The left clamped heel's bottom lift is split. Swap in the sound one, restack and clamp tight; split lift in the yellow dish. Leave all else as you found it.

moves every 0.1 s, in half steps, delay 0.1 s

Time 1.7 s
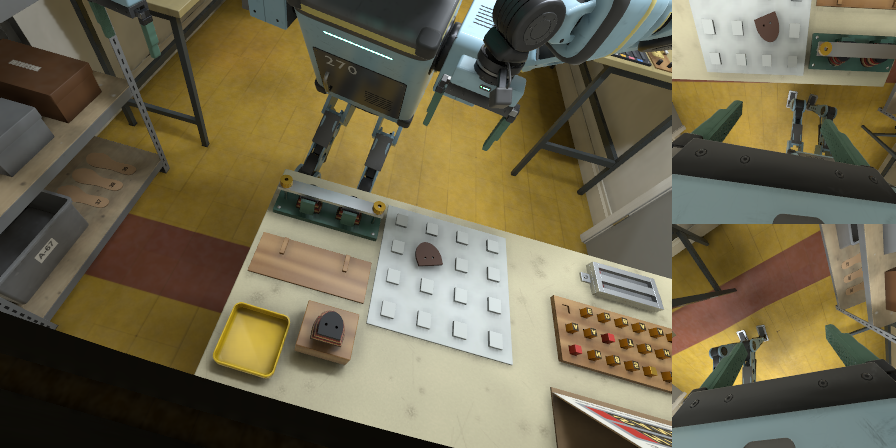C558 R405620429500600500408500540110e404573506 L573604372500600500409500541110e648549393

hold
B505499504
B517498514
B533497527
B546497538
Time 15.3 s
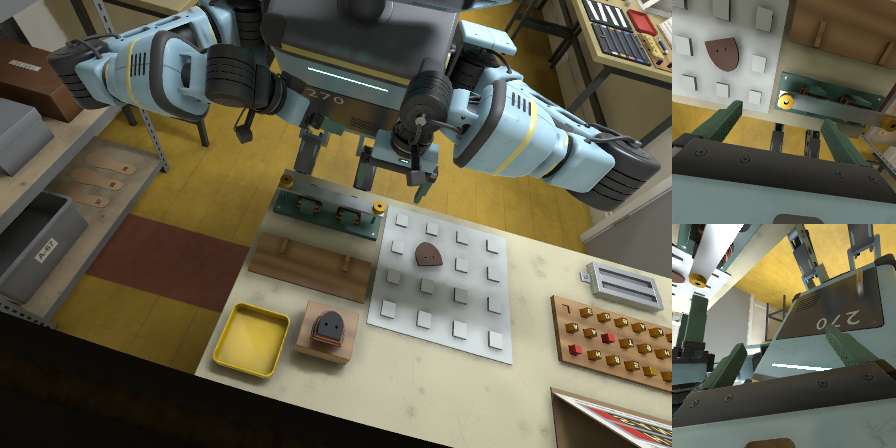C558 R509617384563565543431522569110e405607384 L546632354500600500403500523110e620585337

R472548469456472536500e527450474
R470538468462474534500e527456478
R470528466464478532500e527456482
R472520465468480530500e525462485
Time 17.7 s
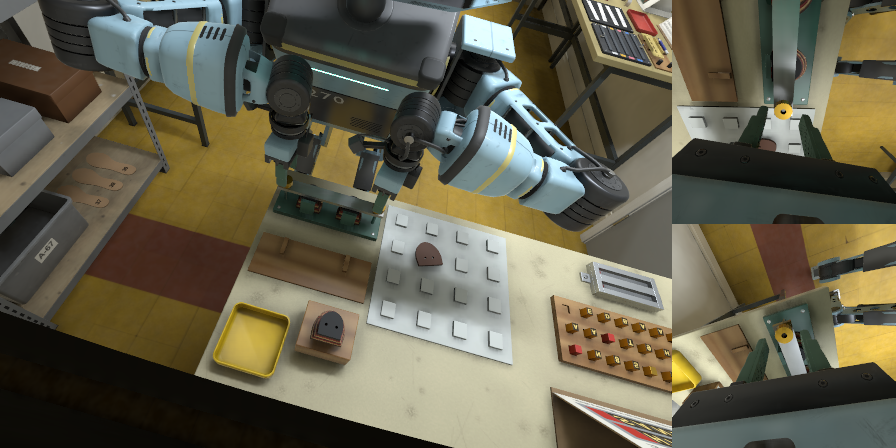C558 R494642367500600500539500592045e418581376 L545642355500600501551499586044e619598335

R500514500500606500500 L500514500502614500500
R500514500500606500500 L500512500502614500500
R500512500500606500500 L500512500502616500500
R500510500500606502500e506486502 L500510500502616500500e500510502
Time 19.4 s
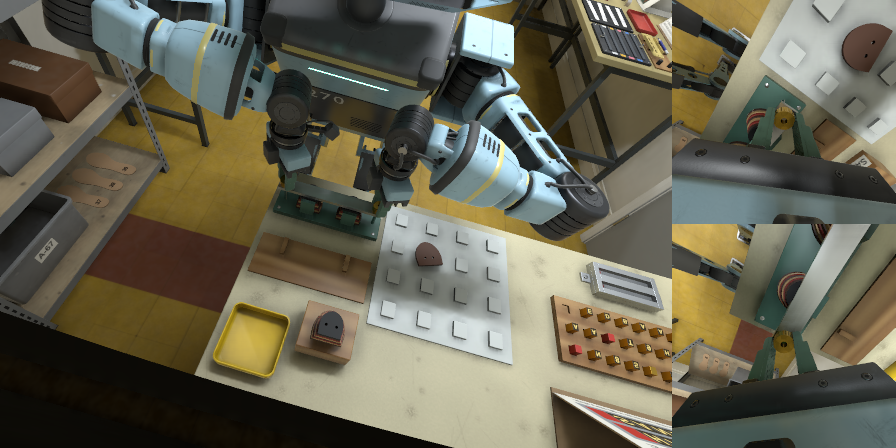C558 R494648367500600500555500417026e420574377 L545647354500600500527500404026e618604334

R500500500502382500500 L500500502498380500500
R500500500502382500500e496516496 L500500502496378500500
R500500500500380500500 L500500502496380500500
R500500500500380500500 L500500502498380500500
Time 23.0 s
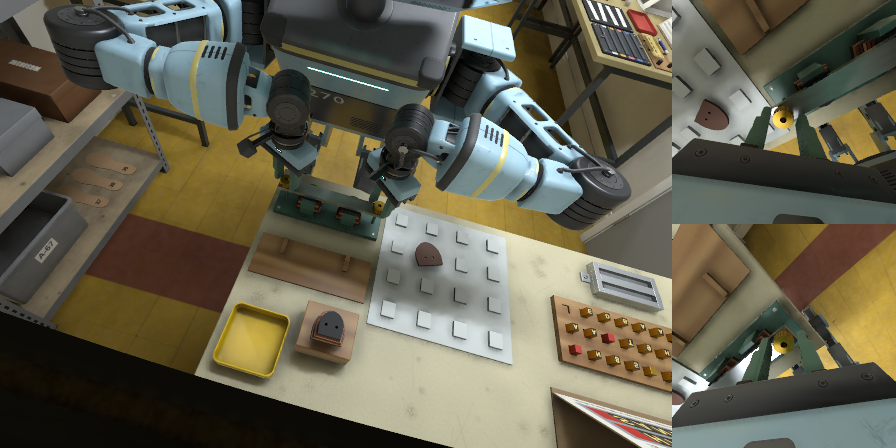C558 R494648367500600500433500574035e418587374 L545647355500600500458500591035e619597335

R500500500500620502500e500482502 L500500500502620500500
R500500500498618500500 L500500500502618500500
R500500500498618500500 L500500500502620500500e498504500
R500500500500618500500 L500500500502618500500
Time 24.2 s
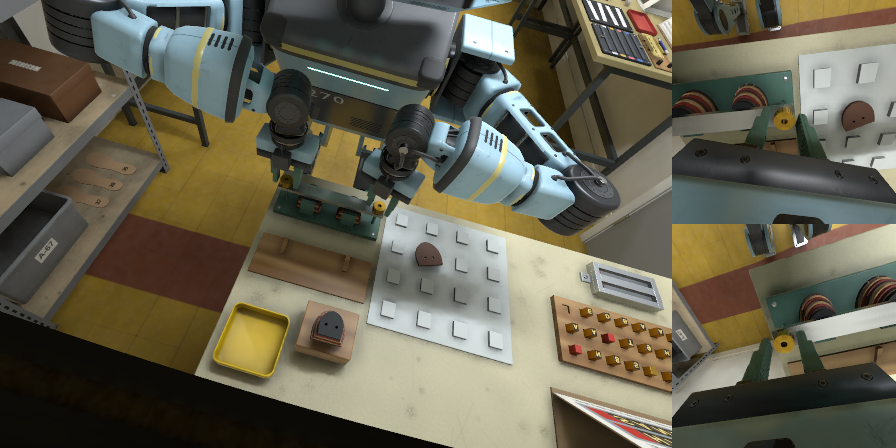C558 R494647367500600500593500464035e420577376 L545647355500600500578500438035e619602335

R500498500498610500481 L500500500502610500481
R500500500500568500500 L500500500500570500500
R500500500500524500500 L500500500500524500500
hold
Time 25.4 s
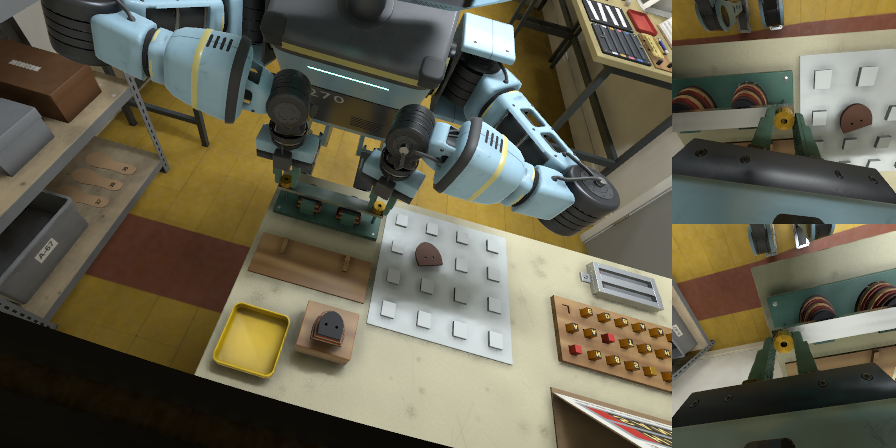C558 R494647367500600501600500491026e419578376 L545647355500600500592500461026e619601335

R500500500500382500500e498518498 L500500502498382500500e498488502
R500500500500382500500 L500500500498382500500
R498500500500382498500e496514500 L500500502498382500500
R498500500500382498500 L500500502498382500500
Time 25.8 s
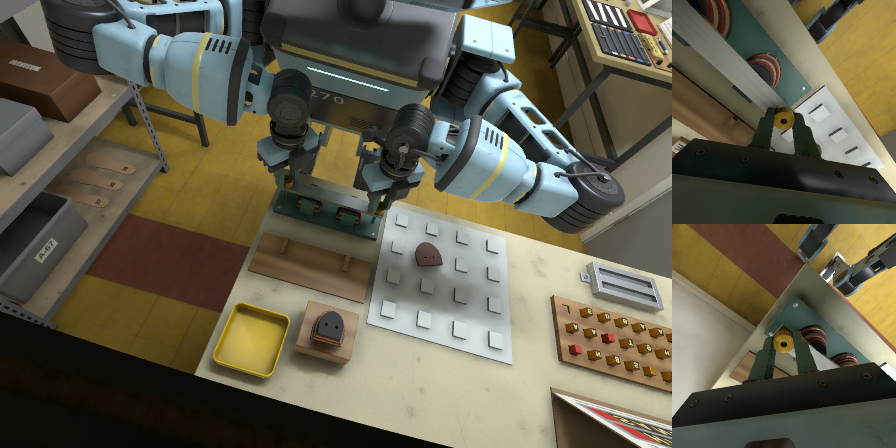C558 R494647367500600500570500572026e419582375 L545647355500600500588500547026e619600335

R498500500500382500500 L502500502498382500500
R498500500500380500500e502516498 L502500502498380500500e500486502
R498500500500382500500 L502500502498382500500
R498500500500382500500e498510500 L502500502498382500500
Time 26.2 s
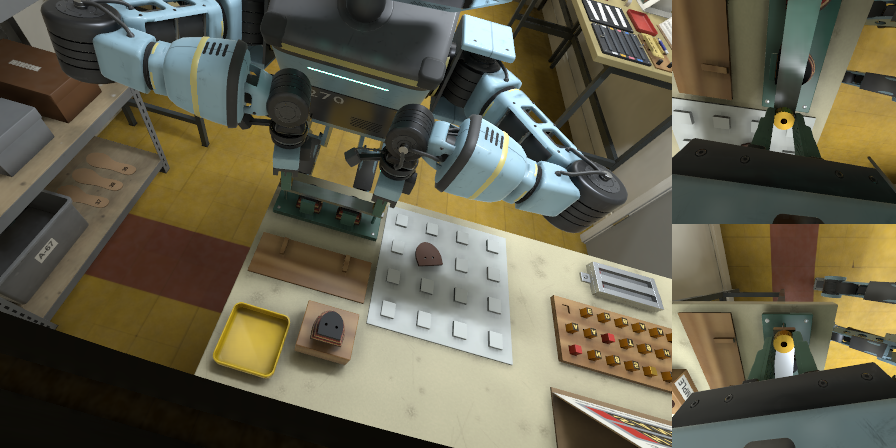C558 R495647367500600500487500599026e418585375 L545647354500600500518500598026e619598335

R498500500500382500500 L502500502498380500500
R498500500500382500500 L502500502498382500500e500490502
R498500500500382500500 L502500502498382498500
R500500500500382500500 L502500502498382498500
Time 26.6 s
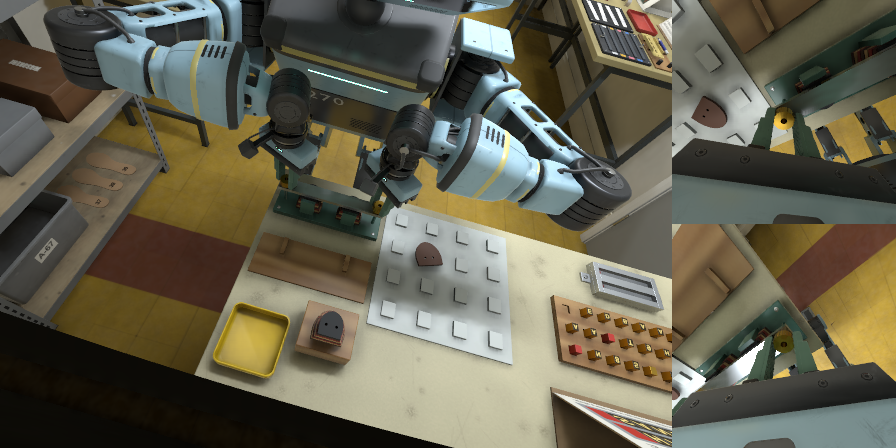C558 R494647367500600500415500553026e418588374 L545647354500600500435500576025e620597335

R500500500500380500500e500512498 L502500502498380498500e498488500
R500500500500380500500 L502500504498380498500
R500500500500382500500 L500500504498382498500
R500500500500382500500e500506498 L500500504498382500500e498486502
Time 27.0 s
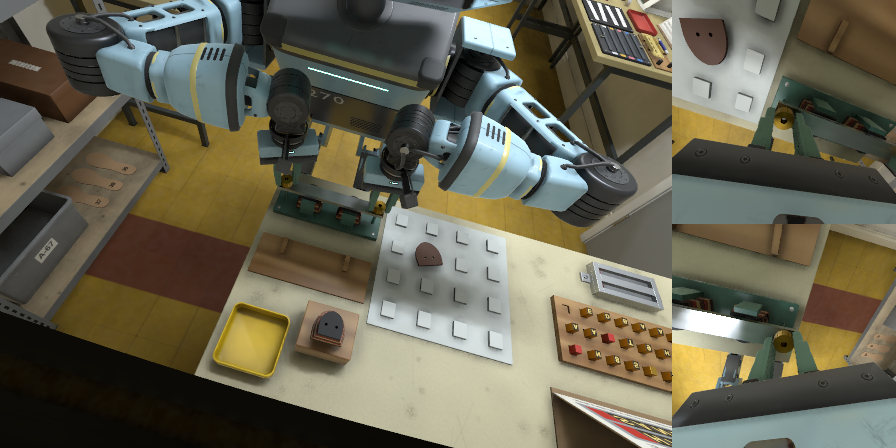C558 R494647367500600500406500467026e418591374 L545647354500600500400500497025e620595335

R500500500500390500500 L500500502498390500500
R500500500502430500500 L500500502500432500500
L500500502500476500500
R500502500500496500500 L500500502500496500500
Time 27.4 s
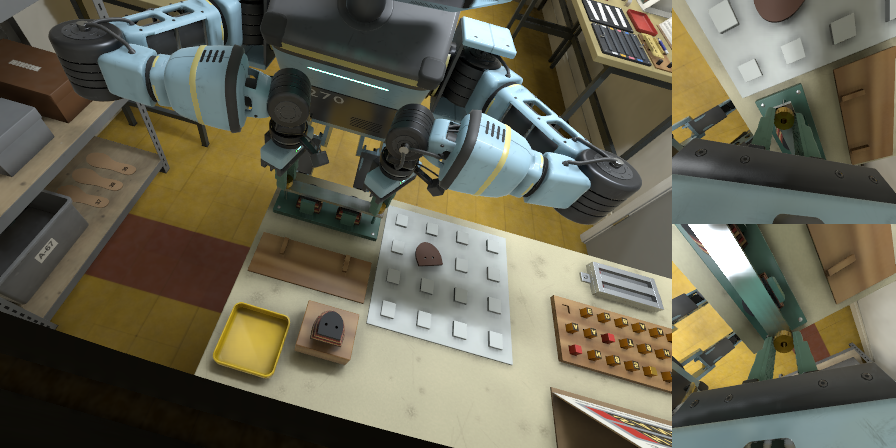C558 R494647367500600500452500412026e418593374 L545647354500600500428500431025e620593335

hold
hold
R500502500500500500510 L500500502500500500510
hold
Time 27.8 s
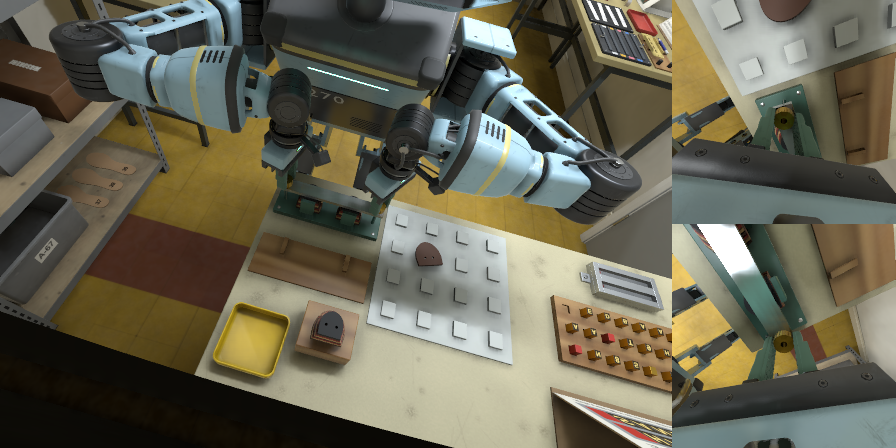C558 R494647367500600500454500411026e418593374 L545647354500600500430500429025e620593335

hold
hold
R500500500500510500500 L500500500500510500500
R500500500500550500500 L500500500502550500500
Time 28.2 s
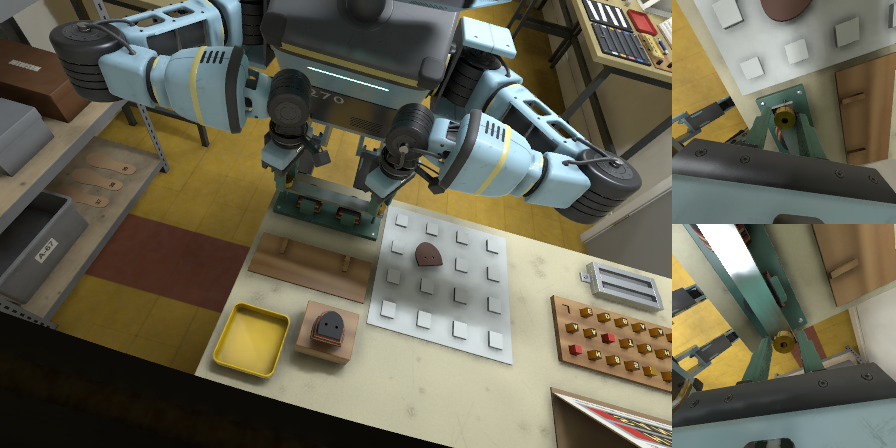C558 R494647367500600500454500411036e418593374 L545647355500600500429500430035e620593335

R500498500500594500500e498488502 L500500500502594500500
R500498500500614500500 L500500500502616500500
R500500500500618500500 L500500500502618500500e500502500
R500500500500620500500 L500500500502618500500
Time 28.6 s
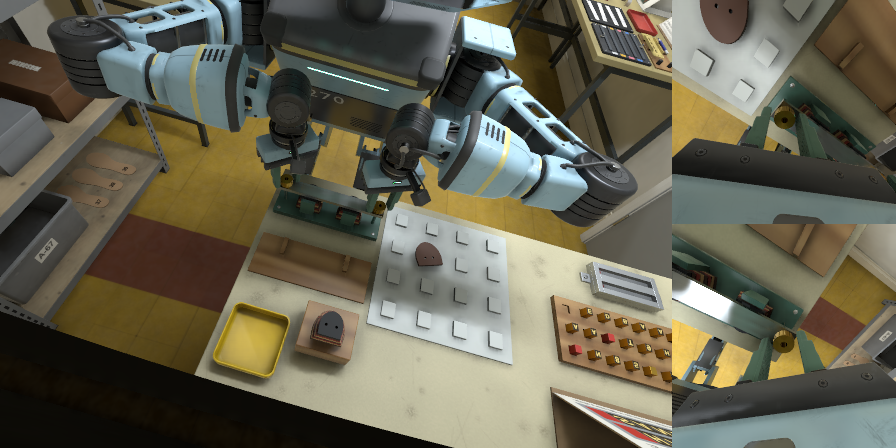C558 R494647367500600500408500461036e418591374 L545647355500600500400500491035e620595335

R500500500500618500500e502484502 L500500500502618500500
R500500502500618502500 L500500500502618500500
R500500500500618500500 L500500500502618498500
R500500500500620500500e502488502 L500500500502620498500
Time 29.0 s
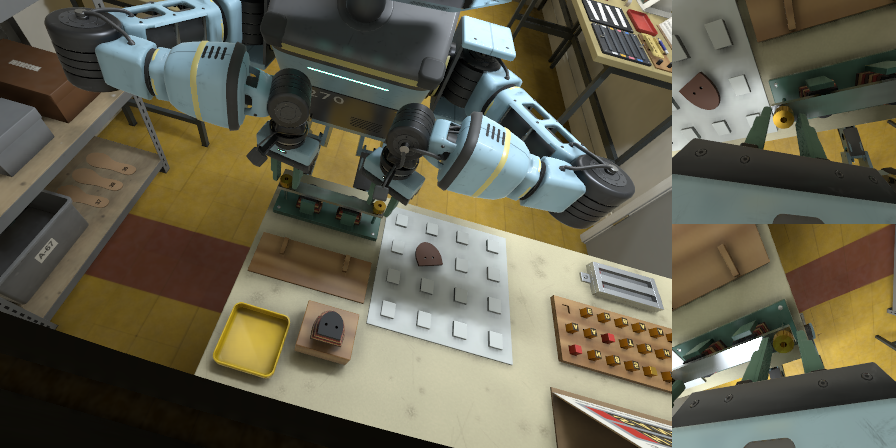C558 R494647367500600500412500548036e418589374 L545647355500600500430500572035e620596335

R500500500500620500500 L498500500502620500500
R500500500498618500500e502480504 L500500500504618500500
R500500500498618502500 L502500500502618500500e500506500
R500498500500618502500 L500500500502618500500
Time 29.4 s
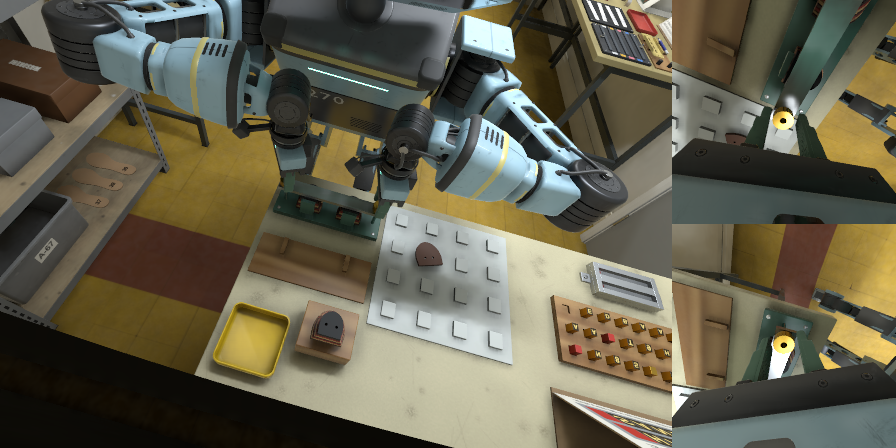C558 R494648367500600500482500598036e418586375 L545647355500600501513499599035e619599335

R500498500500618500500 L500498500502618500500
R500502500500618500500 L500502500502618500500e500506500
R500500500498618500500 L500500500502618500500
R500500500498618500500e502480504 L500500500502618500500
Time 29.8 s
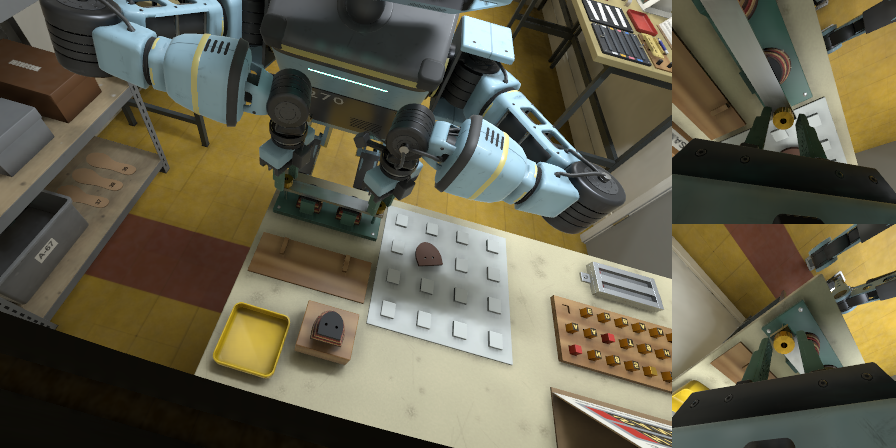C558 R494647367500600500565500576036e418583375 L545647355500600500585500553035e619600335

R500500500500618500500 L500500500502620500500
R500500500500618500500e504478504 L500500500502618500500
R500500500500618500500 L500500500502618500500
R500498500500620500500 L500500500502620500500e498502500
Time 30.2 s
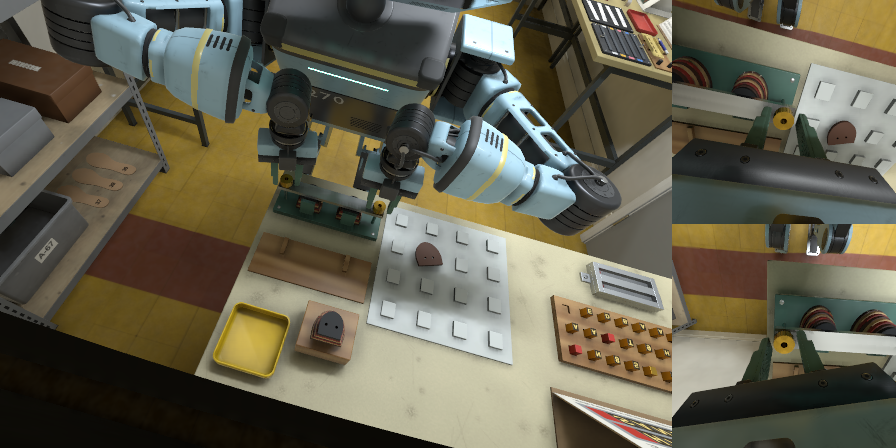C558 R494647367500600500600500497036e419579376 L545647355500600500594500467035e619601335

R500500500500618500500 L500500500502618500500
R500500498500618500500e504482504 L498500500502618500500
R500500498500610500480 L500500500502610500481
R500500500500570500500 L500500500500568500500
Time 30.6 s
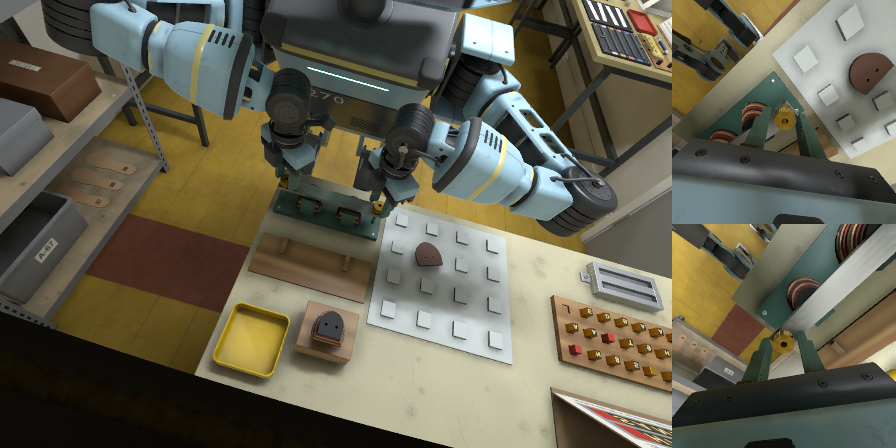C558 R494647367500600500560500420036e420575377 L545647355500600500533500406033e619603335

L498500502500524500500
hold
R502500500500492500500 L498500502500492500500
R502500500500450500500e500502498 L498500502500450500500
